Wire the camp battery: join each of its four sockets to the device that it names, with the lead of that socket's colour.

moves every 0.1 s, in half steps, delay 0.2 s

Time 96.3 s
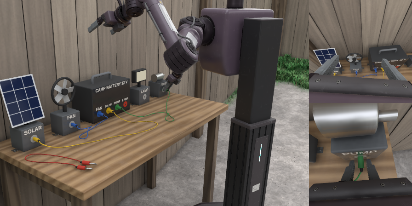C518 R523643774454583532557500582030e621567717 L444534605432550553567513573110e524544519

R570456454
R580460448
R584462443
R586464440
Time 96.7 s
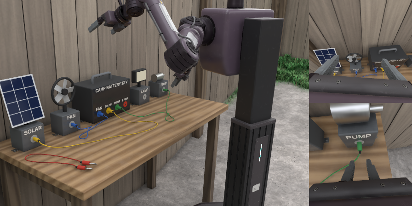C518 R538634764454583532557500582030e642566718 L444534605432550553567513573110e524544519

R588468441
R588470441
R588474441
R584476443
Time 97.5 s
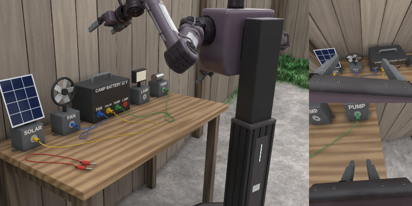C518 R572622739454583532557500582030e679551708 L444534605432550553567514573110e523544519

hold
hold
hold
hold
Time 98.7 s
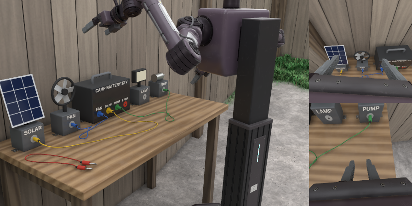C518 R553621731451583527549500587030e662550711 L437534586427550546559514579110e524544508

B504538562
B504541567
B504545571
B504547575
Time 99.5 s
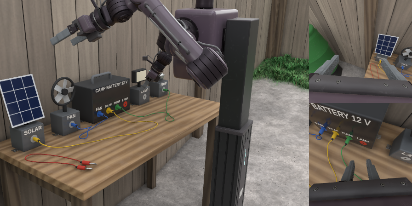C518 R475621680445583504508500600030e582549707 L429534500414550512521514597110e541544466

B505548577
B505546574
B504544570
B504540565
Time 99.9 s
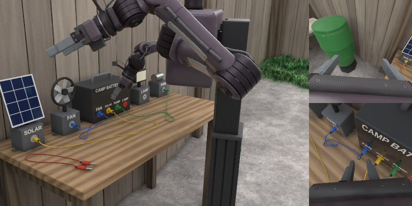C518 R442621639445583491484500599030e540549691 L441534452414550491497513599110e558544446

B504537560
B504533554
B503529546
B503524538
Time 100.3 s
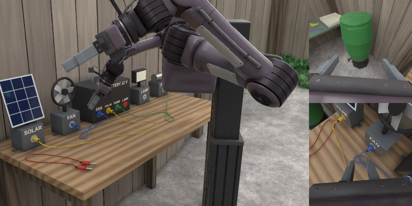C518 R424621601448583481466500594030e510549671 L458534418417550475479513597110e574544434

B502518529
B502512521
B501507512
hold
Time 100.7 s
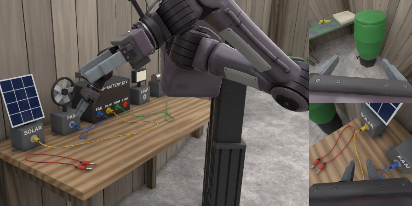C518 R418621581450583476457500590030e497549659 L469534402420550467470513594110e583544429

hold
hold
hold
hold
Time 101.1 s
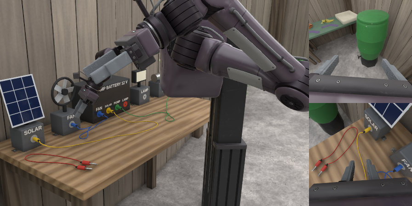C518 R418621580450583476457500590030e496549658 L470534401420550466469514594110e584544428

R479504488500488500500
R461508476500476500500
R459510471500468500500
R469512469500464500500
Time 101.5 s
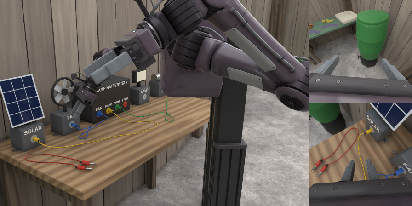C518 R413622577452583471449500586030e493552656 L470534401420550466469513594110e584544428

R480510468499464502500
R491510469499462502500
R497510470500462500500
R501510471500464500500
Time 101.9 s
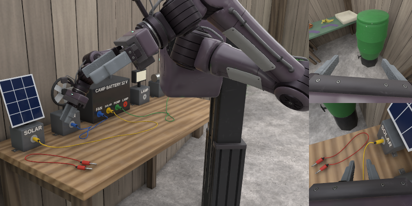C518 R407625570462583459427500568030e487556651 L470534401420550466469514594110e584544428

R504510473500464500500
R509510473500462500500
R511508474500462500500
R515510474500464500500
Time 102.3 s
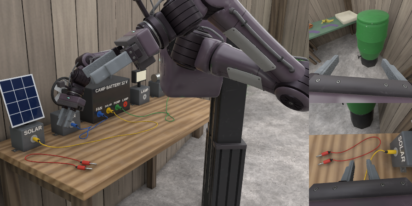C518 R408627564475583450410500544030e481558647 L470534401420550466469514594110e584544428

R517510475499464502500
R519510476498462499500
R518510478498462499500
R521510477500464500500
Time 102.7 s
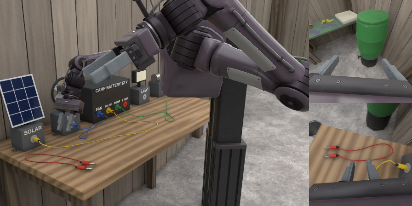C518 R411630558491582444401500517030e475559642 L470534401420550466469514594110e584544429

R524510478500464500500
R524510478500462500500
R523512480500464500500
R525512481500464500500
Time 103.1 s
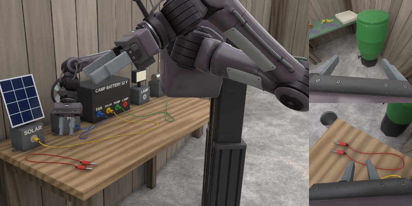C518 R415633552507582444401500488030e468560635 L470534401420550466469514594110e584544429

R527512482500462500500
R527512482500462500500e463478462
R527512482500464500500e460468460
R526514484500464500500e463466457
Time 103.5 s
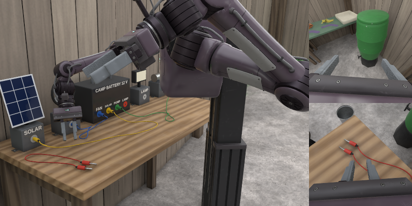C518 R421636548523582448408500460030e461557627 L470534401420550466469514594110e584544429

R528516485500462500500e465460454
R528516485500462500500e461450445
R527516487500464500500e460440437
R525520490500464500500e467444432
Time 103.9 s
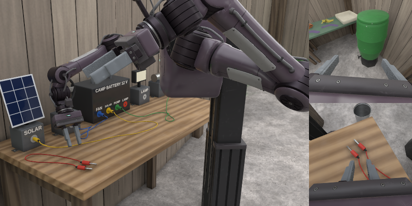C518 R426639544535582455421500438030e455551620 L470534401420550466469514594110e584544429

R523522494500466500500e474456431
R519520498500472500500e481468439
R510512503500484500500e492482462
hold
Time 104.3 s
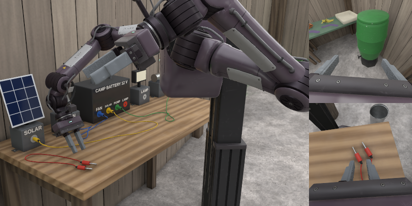C518 R431644541547582467442500418030e447538604 L470534401420550466469513594110e584544429

hold
hold
hold
hold
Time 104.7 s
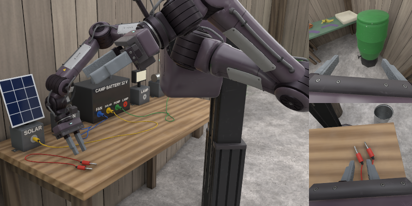C518 R431644542548582468444500417030e446537602 L470534401420550466469514594110e584544429

R515512492
R528524485498500499500
R529532487
R519534494
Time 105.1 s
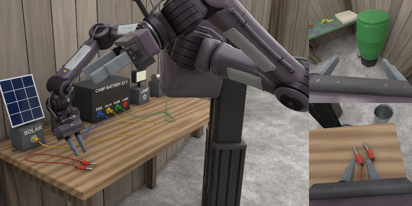C518 R434647540548582468444500417030e447539602 L470534401420550467469513594110e584544429

R511532496
R505524498
R502512501
hold
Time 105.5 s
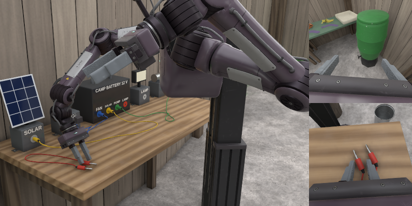C518 R436654538548581467444500417030e447544600 L470534401420550466469513594110e584544429

hold
R501498503500500500470
hold
hold
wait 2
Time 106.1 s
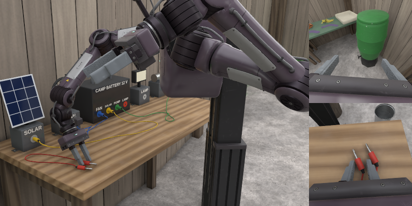C518 R436655538548581468444500417029e447544599 L470534401420550466469514594110e584544429

hold
R502496501
R502482501
R502464501500502500500
R502450501499506502500
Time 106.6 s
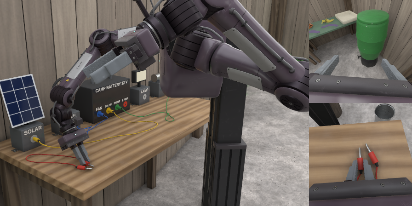C518 R436654538548581468444500417014e447543600 L470534401420550466469513594110e584544429

R502442501501512503500
R499442502502522501500
R500446500502526501500
R498454499502526501500
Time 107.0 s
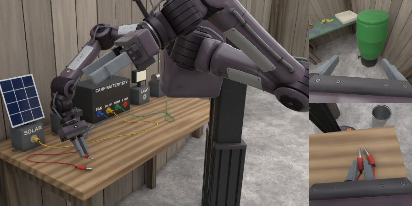C518 R436643538544582465438500422014e448536609 L470534401420550467469513594110e584544429

R498464499501522503500
R500480500499514502500
hold
hold
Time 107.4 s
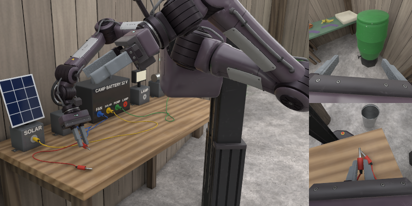C518 R435634538536583458425500434014e451534618 L470534401420550467469513594110e584544429

hold
hold
R503500504
R502500505
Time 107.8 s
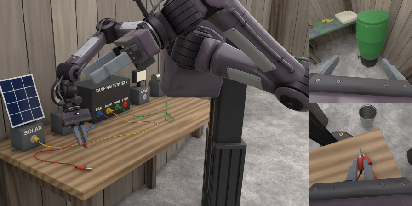C518 R435634537536583458424500435014e451534618 L470534401420550467469513594110e584544429

hold
hold
hold
B496499496
B486496484
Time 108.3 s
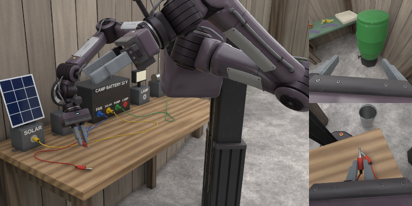C518 R435634538536583458424500435014e451534618 L470534401420550466469514594110e584544429

B472493468
B459490454
B450488444
B445487439
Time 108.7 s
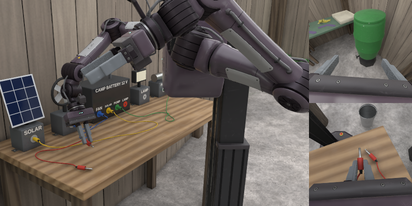C518 R443634547534583456420500440014e470534630 L468535408418550472476513596110e586544429

R503498499 B445487439
B450489444
B459491453
B471493467
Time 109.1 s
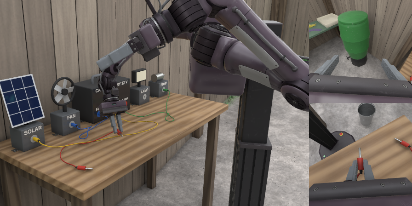C518 R473633572524583450410499456014e512534647 L473533431414550487493514599110e589544429

B486496483
R496502500501500498500
hold
hold
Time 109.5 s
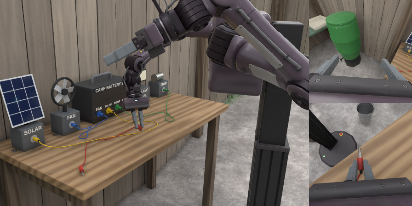C518 R487633581519583448407499464014e528534651 L475533440413550495502514599110e590544428

hold
hold
hold
hold
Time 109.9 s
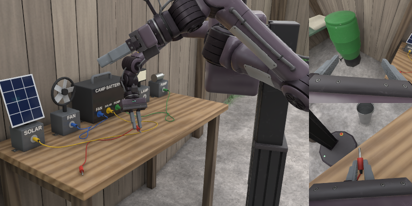C518 R485634580521583448407500464014e527534651 L472534440414550495502513599110e590544428

hold
hold
hold
R504498502500502500500
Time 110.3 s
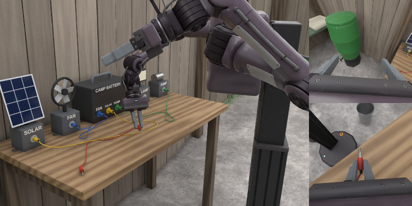C518 R486634581520583448407500464014e527534651 L473534440414550495502514599110e590544428

R502498505500514500500
R499498511500526500500
R499500520499532502500
R497500528499536502500
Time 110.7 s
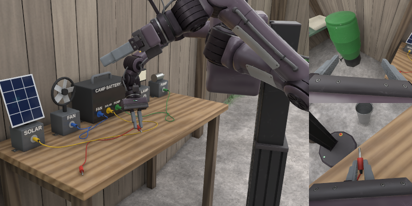C518 R486634581517583447404501471014e530535654 L473534440414550495502513599110e590544428

R498500535500538500500
R499500538500536500500
R500502540500536500500
R497502541499538502500
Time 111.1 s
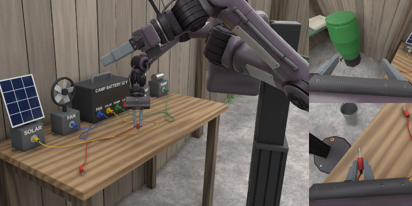C518 R485634588501583445400500498014e541537662 L473534440414550495502514599110e590544428

R497500546499538502500
R498500548500536500500
R498502548500536500500
R497502550500538500500
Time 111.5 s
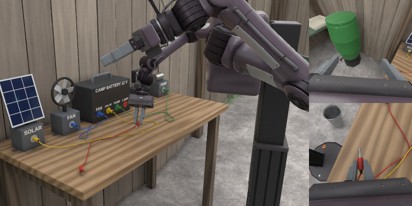C518 R484635596487583446403500523014e549538668 L473534440414550495502513599110e590544428

R497502550500538500500
R498502553500536500500
R500502554500536500500
R497502555500538500500
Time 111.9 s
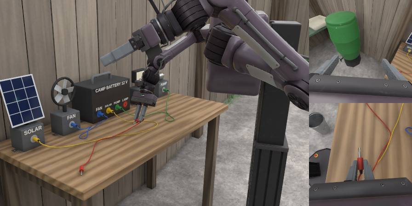C518 R483635607472583452413500550014e560539672 L473534440414550495502514599110e590544428

R497502555499538502500
R498502557499536502500
R497502559500536500500
R498504557500538500500
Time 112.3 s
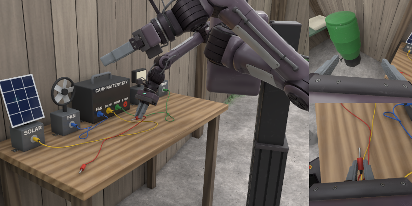C518 R483636621458583463434500575014e571539674 L473534440414550495502514599110e590544428

R498504557502538501500
R497502559502538501500
R497504559500536500500
R497504561500536500500e506494501
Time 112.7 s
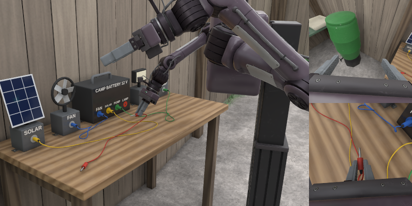C518 R482637634450583477458500591014e577539675 L473534440414550495502514599110e590544428

R498504562500538500500
R497502561500538500500
R497504561500536500500
R496504563502538501500
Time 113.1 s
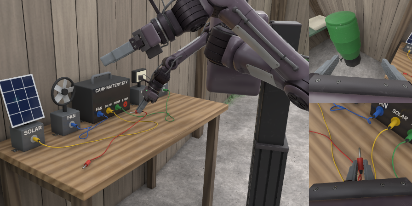C518 R481638647445583492485500599014e579538675 L473534440414550495502514599110e589544428

R497506564502538501500
R497506561500536500500
R496506563500536500500
R493506564500538500500
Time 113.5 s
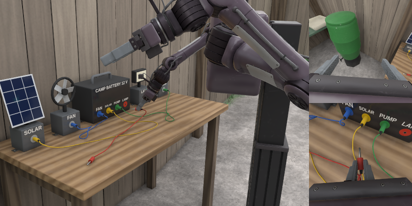C518 R480640661445583508514500599014e579539675 L473534440414550495502514599110e589544428

R491508563500538500500
R491508563502536501500
R488508559502534501500
R487510554500530500500
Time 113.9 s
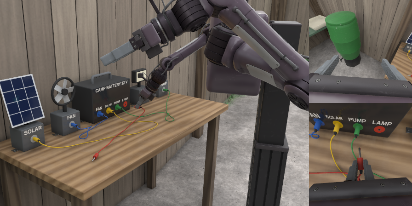C518 R479641674449583521539500592014e576540675 L473534440414550495502514599110e590544428

R478512545500518500500
R478512536e466508492
R486506520500502500500e476500495
hold
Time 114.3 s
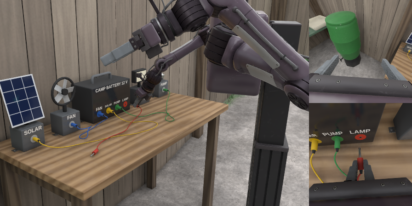C518 R475644687455583532557500582014e568543673 L473534440414550495502514599110e590544428

hold
hold
hold
hold
